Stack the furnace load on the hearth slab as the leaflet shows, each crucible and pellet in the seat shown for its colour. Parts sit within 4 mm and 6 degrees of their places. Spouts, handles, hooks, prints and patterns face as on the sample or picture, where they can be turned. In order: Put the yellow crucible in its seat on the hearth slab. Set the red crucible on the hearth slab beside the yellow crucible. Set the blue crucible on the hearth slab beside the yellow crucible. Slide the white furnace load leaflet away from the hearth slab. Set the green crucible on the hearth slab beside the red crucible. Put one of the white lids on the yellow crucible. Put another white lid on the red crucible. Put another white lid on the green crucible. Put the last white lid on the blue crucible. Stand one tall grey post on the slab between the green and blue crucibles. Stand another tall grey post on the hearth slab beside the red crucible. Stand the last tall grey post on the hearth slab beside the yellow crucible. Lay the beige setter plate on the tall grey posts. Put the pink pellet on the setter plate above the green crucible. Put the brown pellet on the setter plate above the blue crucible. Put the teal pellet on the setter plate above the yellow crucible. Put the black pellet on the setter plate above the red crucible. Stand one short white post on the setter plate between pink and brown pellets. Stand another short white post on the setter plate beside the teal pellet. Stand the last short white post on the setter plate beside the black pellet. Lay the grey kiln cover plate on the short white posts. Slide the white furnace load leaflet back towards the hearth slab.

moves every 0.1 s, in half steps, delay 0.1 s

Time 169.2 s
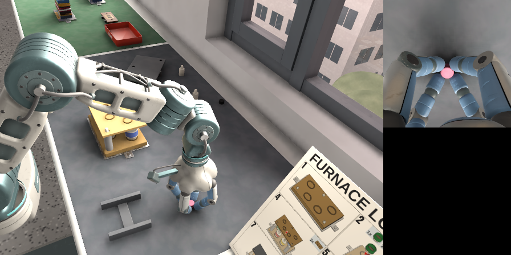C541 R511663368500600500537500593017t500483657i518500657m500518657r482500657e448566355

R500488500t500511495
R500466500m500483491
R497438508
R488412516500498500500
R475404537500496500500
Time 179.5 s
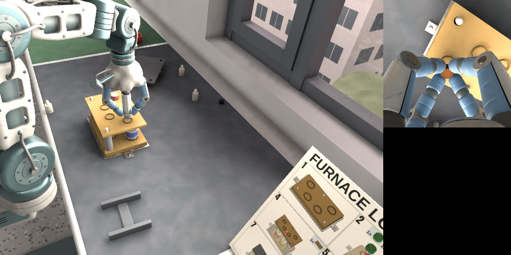C541 R464636425499600500477500597015t500484656i516500656m500517656r483500656e424554367

hold
R498510499
R498518499
R500520500
R500518500
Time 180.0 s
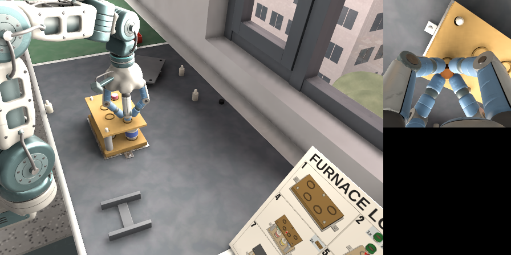C541 R464639425500600500477500597015t500483656i517500656m500517656r483500656e424554368

R498514499
R498510499
R500506500
hold
hold
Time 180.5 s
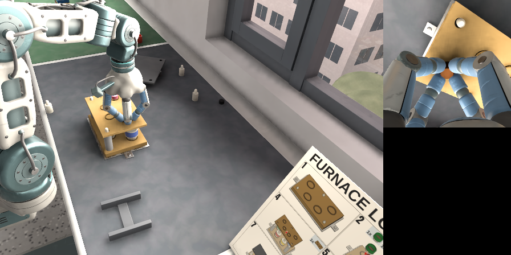C541 R464641425500600500477500597015t500483656i516500656m500517656r483500656e425554368

Rt500504498i492500496m500492496r507500496
Rt500501500i497500499m500497499r502500499
Rt500499500i501500500m500501500r499500500
Rt500497500i503500500m500503500r497500500
Rt500495500i505500500m500505500r495500500
Rt500491500i509500500m500509500r491500500
Rt500492501r494500501
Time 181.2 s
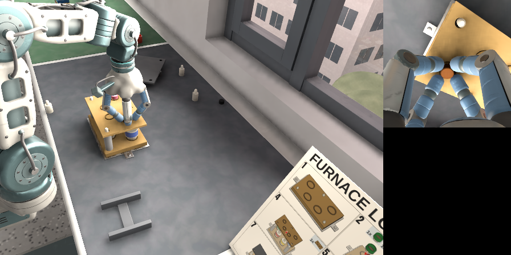C541 R464641425500600500477500597023t500479656i520500657m500521657r479500656e425554368

Rt500493501i506500501m500507501r496500501
R499496502m500503501
R499478502t500497501m500500501r499500501
R496460509t500499500
R482454544t500501500m500499500
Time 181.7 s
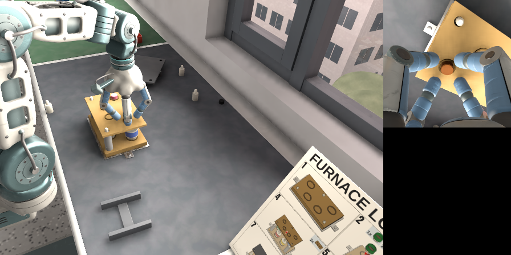C541 R463637426500600500477500597038t500471658i527500657m500528658r473500657e424554368

R468462581
R460474605
R455486611e520514577
R454494613500498500500
R452500611
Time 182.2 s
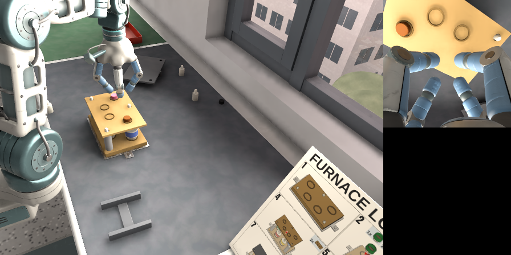C541 R454631449500600500477500597036t500472657i527500657m500527658r473500658e427555380

R454508615
R455520614
R457536605
R461552596
R470568575503498500500
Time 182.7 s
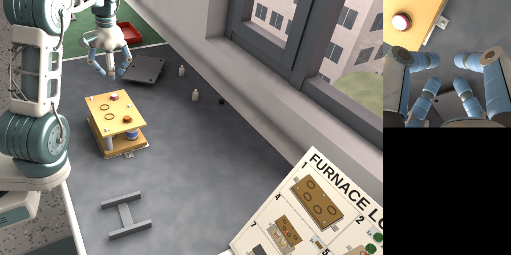C541 R442636478500600499476501597036t500472657i527500657m500527658r473500658e428560406

R480576547
R492566521
R500548507
R500524500
hold
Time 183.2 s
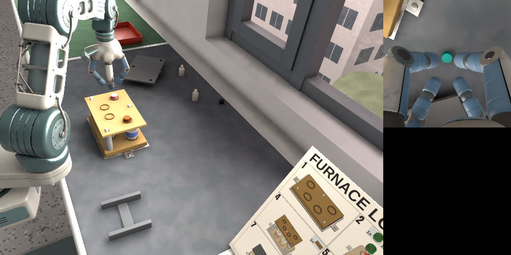C541 R438652487500600500475500597036t500472657i527500657m500527658r473500658e428566419

R501500498
hold
R500504500
R500516500
R500530500
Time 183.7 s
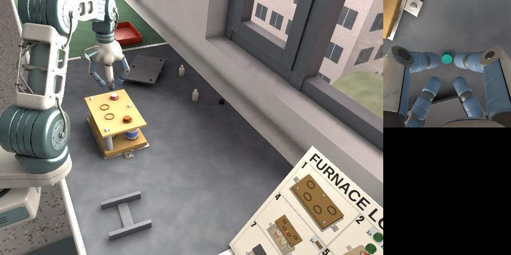C541 R438653487500600500475500597036t500472657i527500657m500527658r473500658e428566419

R500540500e504520505
R498542499e502518507
R500534497
R500524500
R500512500
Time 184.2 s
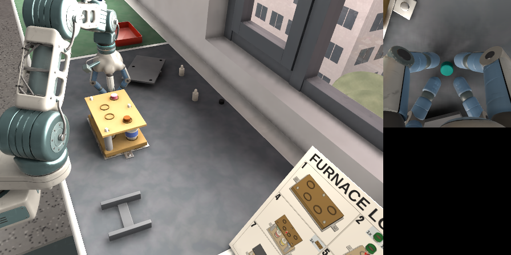C541 R438662487500600500475500597036t500472657i527500657m500527658r473500658e428569421

hold
R500500500
hold
Rt500506500i494500500m500494500r506500500
Rt500512500i488500500m500488500r512500500
Rt500510500i491500500m500491500r509500500
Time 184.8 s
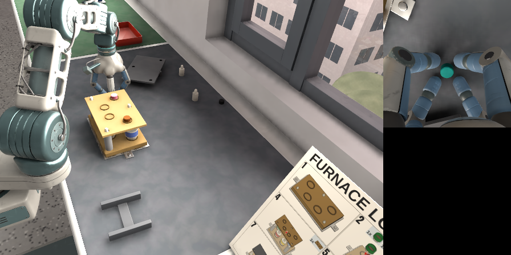C541 R438663487500600500475500597031t500475658i525500658m500525658r475500658e428570421

Rt500504498i494500497m500493497r507500497
Rt500507496i488500494m500488494r513500494
Rt500511494i482500490m500482490r518500490
R500496500
R500478500
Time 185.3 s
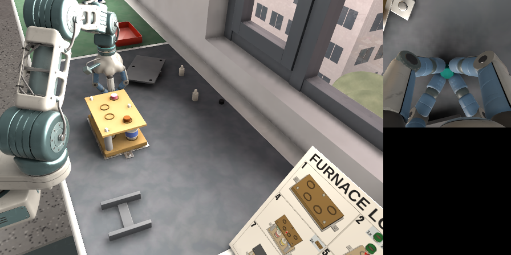C541 R438663487500600500475500597015t500483656i517500656m500517656r484500656e428570421

R500456497i484500492m500484492
R498430483
R495414464
R492414437
R489426414
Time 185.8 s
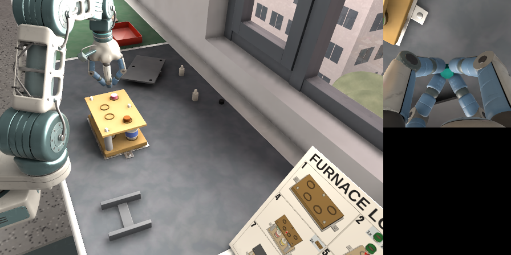C541 R437645480500600501475499597014t500483656i517500656m500517656r484500656e427562410

R488442399
R491456391
R500468386497500500500
R510480383
R521492384
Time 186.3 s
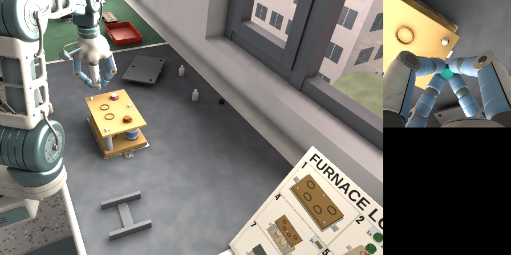C541 R436634454500600501475499597014t500483656i517500656m500517656r484500656e424555387

R534498391
R547504410
R554506433
R549510457
R535510473
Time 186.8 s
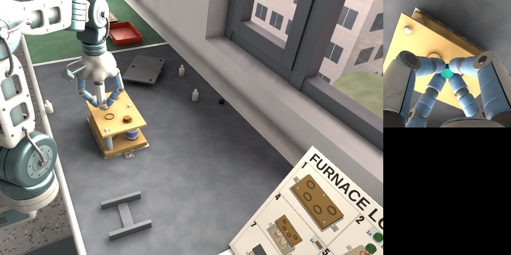C541 R448635430500600501475499597014t500483656i517500656m500517656r484500656e421553365

R517506487
hold
R502500501
hold
R500502500
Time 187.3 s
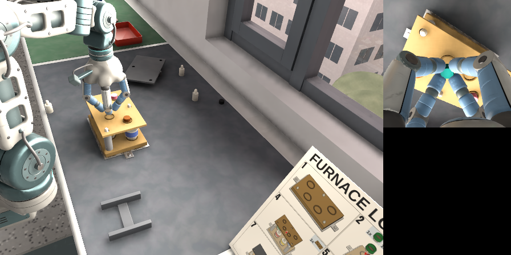C541 R450636428500600500475500597014t500483656i517500656m500517656r484500656e421553365

R500510500
R500518500
R500520500
R500518500
R500514500
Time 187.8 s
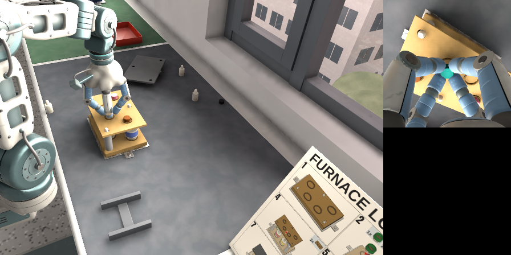C541 R450640428500600500475500597014t500483656i517500656m500517656r484500656e422553366

R500510500
R500506500
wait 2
Rt500507497i488499494m500487494r513499494
Rt500502499i496500498m500496498r504500498
Rt500499500i501500500m500501500r499500500
Rt500497500i503500500m500503500r497500500
Rt500495500i505500500m500505500r495500500
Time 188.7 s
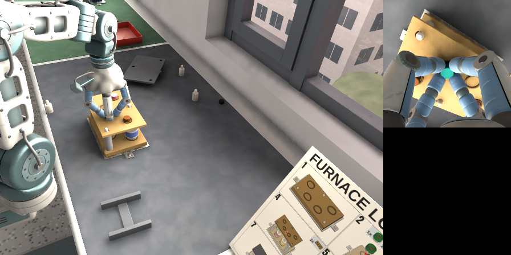C541 R450641428500600500475500597017t500482656i518500657m500518657r482500657e422553366

Rt500493500i506500500m500507500r493500500
Rt500495501
Ri503500501
R500496500
R501476498m500501501r499500501
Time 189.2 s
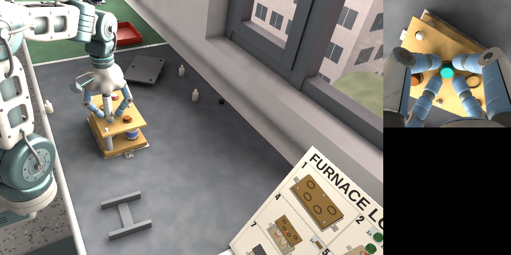C541 R450641428500600500475500597031t500475657i525500657m500525657r475500657e422553366

R506456502
R532450514502502497500
R563458529504504495500
R587476547506506495500
R599490561509508492500
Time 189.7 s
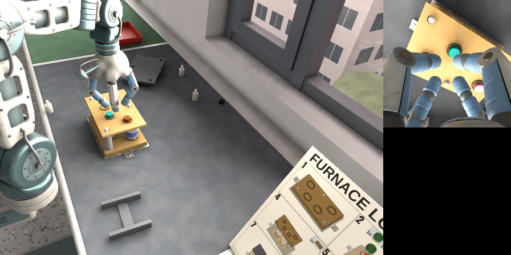C541 R457632431502600502477499597032t500475657i525500657m500526658r474500658e423553368

R604498565510508490500
R604502567511510488500e550522564
R606504569511510488500e552528561
R606506566512510487500e552530561
R606510569514510485500
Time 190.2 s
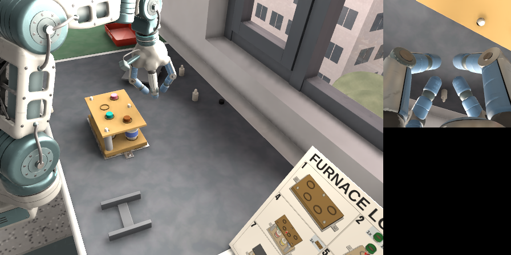C541 R484630448509599509484492598032t500475657i525500657m500526658r474500658e435558385

R603514569514512485500
R603516569514512485500
R603520569512510487500
R602522571512510487500
R602526571512510487500
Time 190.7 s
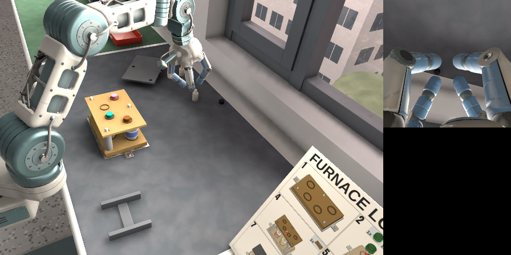C541 R515634468522596519493482598032t500475657i525500657m500526658r474500658e452570405

R600532569511510488500
R597540567511508488500
R583550559508506489500
R565554546506504492500
R540550530505504494500e523556529
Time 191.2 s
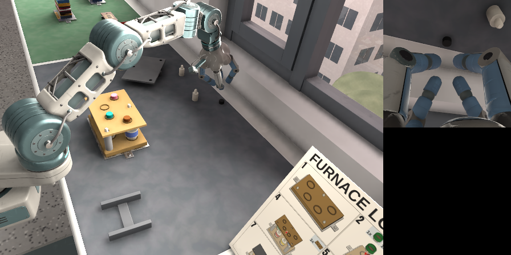C541 R539645484531592524498475597032t500475657i525500657m500526658r474500658e465588423

R521544515e512534511
R506524505
hold
hold
R500500500
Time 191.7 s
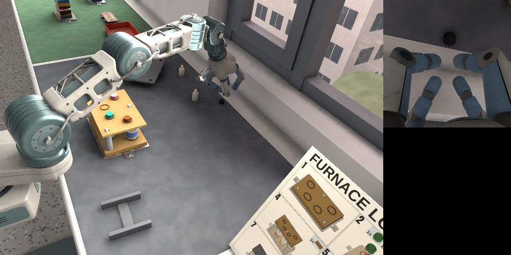C541 R543652487534591525499473596032t500475657i525500657m500526658r474500658e466593424

R503504502t500504500i495500500m500494500r506500500
R513518512
R521534523t500505500i495500500m500494500r506500500
R517548520499500502500t500505500i496500500m500495500r505500500
R507546508t500503499i495500498m500495498r505500498
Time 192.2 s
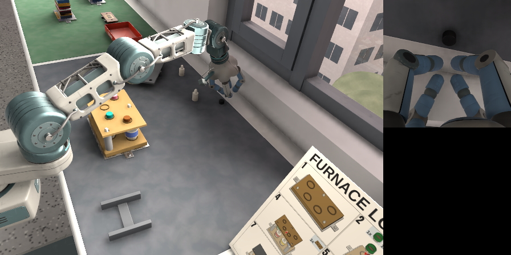C541 R546657490533591525499474596021t500480657i520500658m500520658r480500658e468598427

R495528494t500502500i498500500m500498500r502500500
R486508485t500503498i494500497m500493497r507500497
R478500479t500499500i501500500m500501500r499500500
R473500475t500500501i501500501
R470500473m500503501
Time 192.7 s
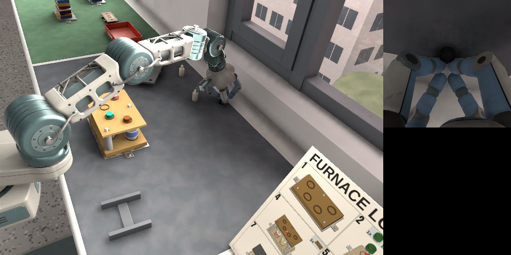C541 R543662488533591525499474597014t500483656i516500656m500515656r485500656e468597425

R470500473t500500499i499500499m500497499r503500499
R470500473t500504497i492500496m500491496r509500496e483478462
R471500471t500502499i495500498m500495498r505500498e483480463
R470500470e482474467
R470498473
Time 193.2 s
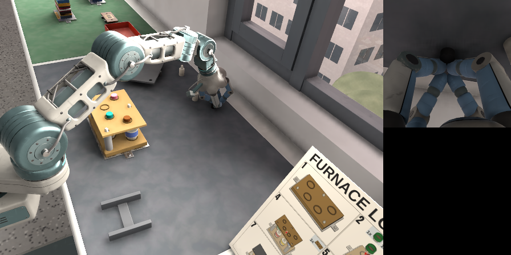C541 R536662480534591525499474596008t500485656i513500655m500512655r488500655e463589416

R471500476
R475500474i501500500m500500501
R478500479
R482498484
R492482494
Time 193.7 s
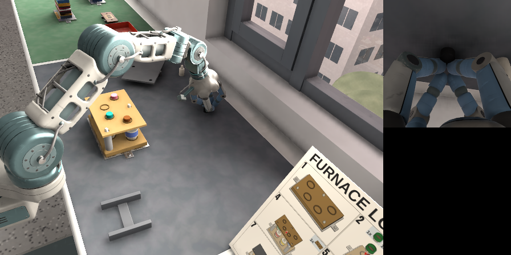C541 R529662474534591525499474596009t500485656i513500655m500513656r488500655e459582409

R502468501m500500499r499500500
R505476504t500498501i504500502m500505501r495500502
hold
Rr496500502
hold
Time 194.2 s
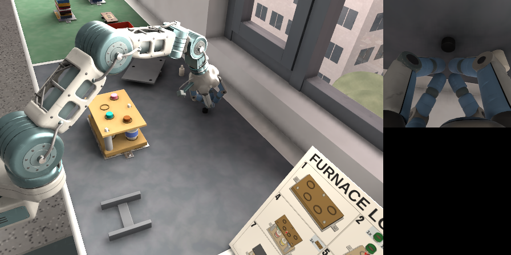C541 R529657474533591525499474597015t500483657i517500657m500517657r484500656e458580408

hold
R492498491485498521500t500491500i509500500m500509500r490500500
R484498485467496541500t500490500i510500500m500510500r490500500
R484508485463496547500r491500500
R484522488467496541500
R490528490481496526500
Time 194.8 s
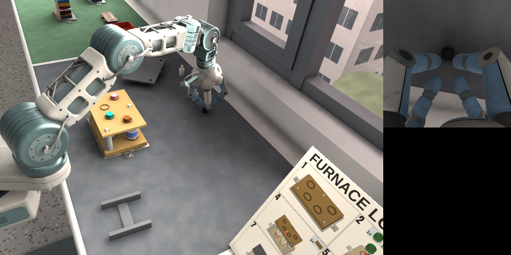C541 R525658471508600506501494600034t500473657i526500657m500526657r474500657e467591421

R495530496
R498518496
hold
hold
hold
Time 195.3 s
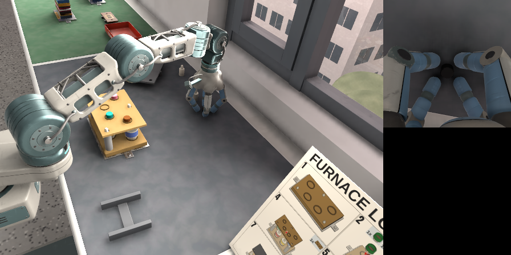C541 R524663469500600501500499600036t500473657i527500657m500527657r472500657e468594423

Rt500511500i489500500m500489500r511500500
R500500500
Rt500510500i490500500m500489500r511500500
Rt500503499i495500498m500495498r505500498
Rt500506496i490500494m500489494r511500494
Rt500510493i483500490m500483490r517500490
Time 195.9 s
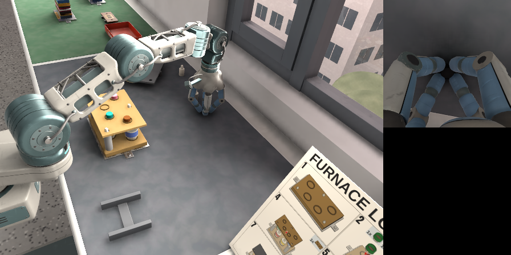C541 R524663470500600501500499600017t500483657i518500657m500518657r482500658e468594423

R500488500t500510494
R498464499i485500492
R488436493t500509496
R469412485
R444408471
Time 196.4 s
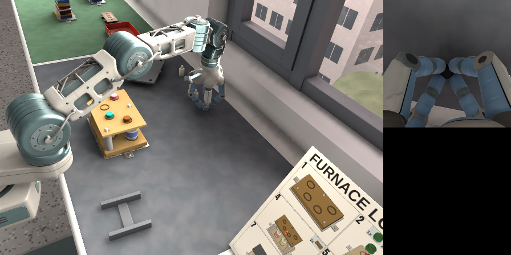C541 R523656469500600501500499600015t500484656i517500656m500517656r483500656e467591423

R421418459e448416436
R404436449499500502500e436418422
R393454446e431426419
R386468448
R382478450
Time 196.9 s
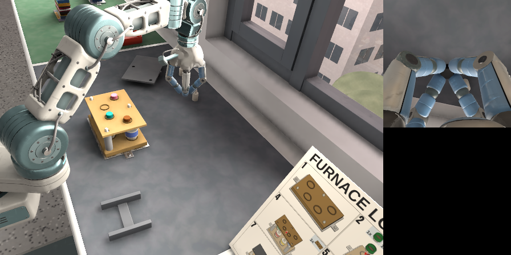C541 R499636457501600501500499600015t500484656i517500656m500517656r483500656e448566401

R381486452
R380494454
R380498454
R379500455
R383500460
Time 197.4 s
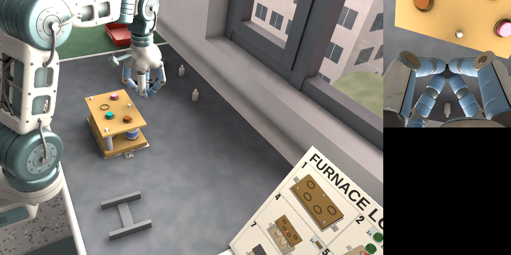C541 R468634444501600501500499600015t500484656i517500656m500517656r483500656e429555381

R394502469
R414506481
R439512495
R463512503
R485506504499500502500
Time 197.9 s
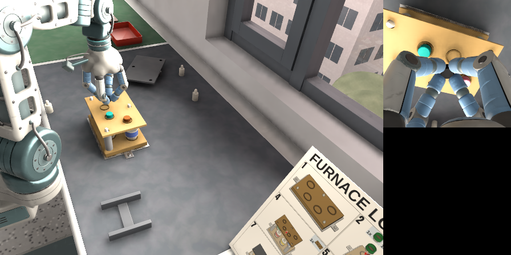C541 R445635439501600500500500600015t500484656i517500656m500517656r483500656e423553372

hold
hold
hold
R500510500
R500520500
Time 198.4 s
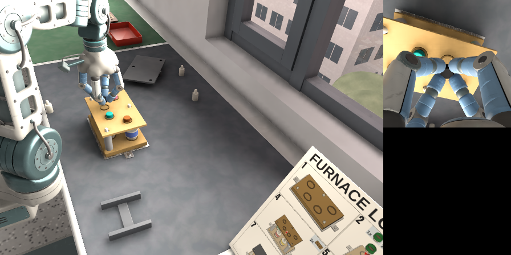C541 R444636439500600500500500600015t500484656i517500656m500517656r483500656e423553373

R500522500
R500520500
R500514500
R500510500
hold
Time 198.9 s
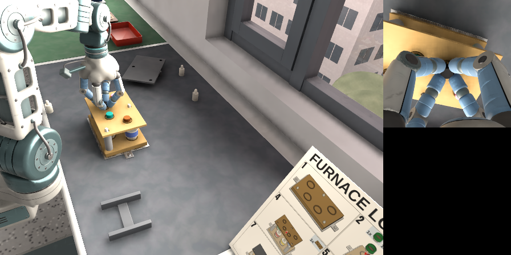C541 R444641439500600500500500600015t500484656i517500656m500517656r483500656e423553374

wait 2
Rt500504498i492500496m500492496r508500496
Rt500501500i499500500m500500499r499500500
Rt500498500i502500500m500502500r498500500
Rt500496500i504500500m500504500r496500500
Rt500490500i510500500m500509500r491500500
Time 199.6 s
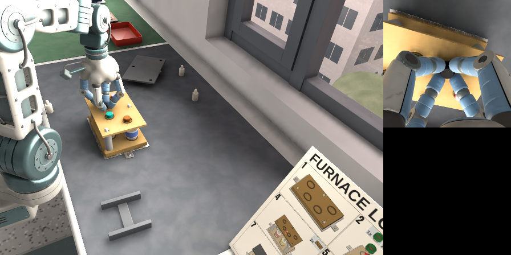C541 R444641439500600500500500600019t500482656i518500657m500519657r481500657e423553374

Rt500490500i510500500m500509500r490500500
Rt500493501i508500501m500507501r493500501
hold
R500488500t500499501
R497466500
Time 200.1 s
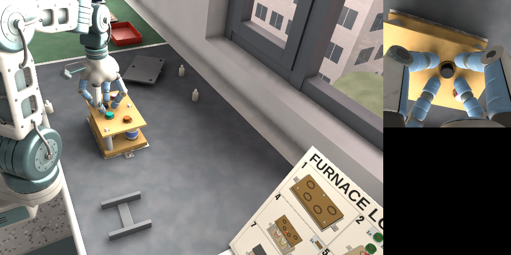C541 R444641439500600500500500600038t500472657i528500657m500528657r472500657e423553374

R501452518
R506452549502496497500
R522466578506494495500
R541484595508492493500
R558496603509492492500
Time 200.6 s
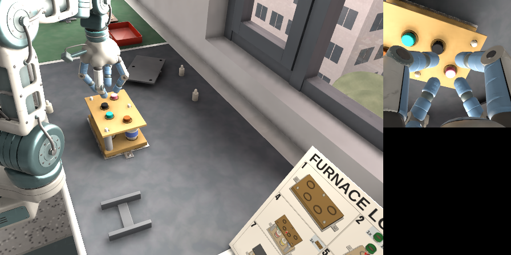C541 R447630451502600503497497600039t500471657i529500657m500529658r471500658e425554383

R563500606510490490500
R564502605512488491500e528528580
R567504602513488490500
R568508600514488488500
R568510603514488488500
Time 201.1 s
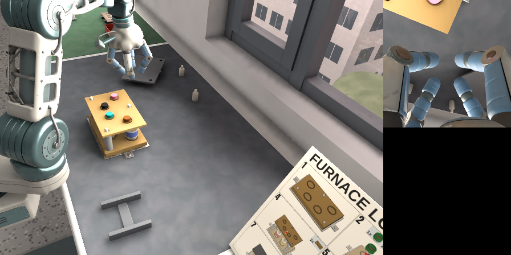C541 R464631479509599512487489599039t500471657i529500657m500529658r471500658e433561406

R568512603514488488500
R571514600514488488500
R571516600514488488500
R571520600514488488500
R572524598514488488500
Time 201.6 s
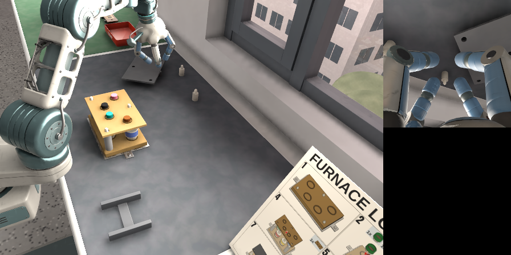C541 R482634506516596524475480595039t500471657i529500657m500529658r471500658e441572427

R571528595513490490500
R565534588512492491500
R556542576509494494500
R541544555506496495500
R525542533
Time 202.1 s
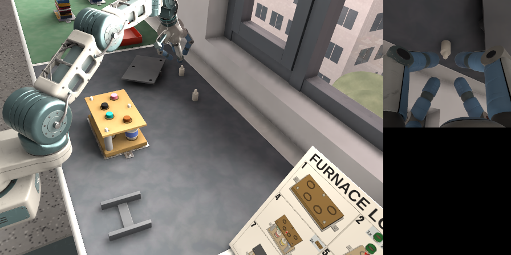C541 R498642527519592533466475591039t500471657i529500657m500529658r471500658e447587444

R512530517
R506514505
hold
hold
R500518500e502506494
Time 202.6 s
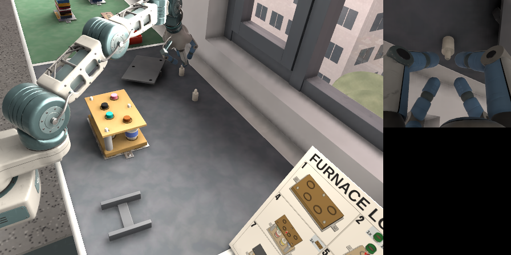C541 R501648531521592534466474590039t500471657i529500657m500529658r471500658e449593448

R500538500501498498500e506514489
R500552500e505514494
R500552500
R497544500
R500530497
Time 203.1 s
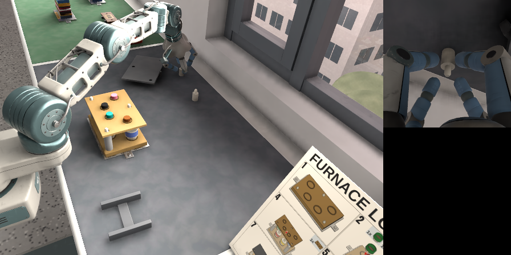C541 R501659532521591535464474590039t500471657i529500657m500529658r471500658e450597447

R502514497
hold
hold
Ri502500501
Rt500506500i496500501m500494500r507500500
Rt500512500i490500501m500488500r513500500
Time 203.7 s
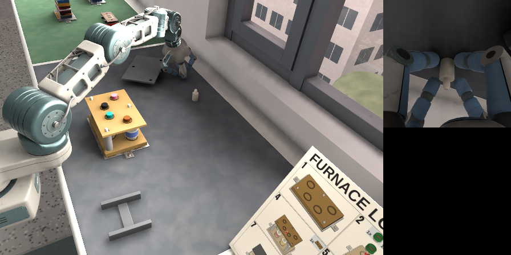C541 R501661531521591535465474590038t500471657i527500657m500529658r471500658e450597447

Rt500512500i490500501m500488500
Rt500503499i496500499m500495498r505500498
Rt500506496i491500495m500489494r511500494
Rt500508495i487500493m500486492r515500492
Ri488500494m500488494r512500494
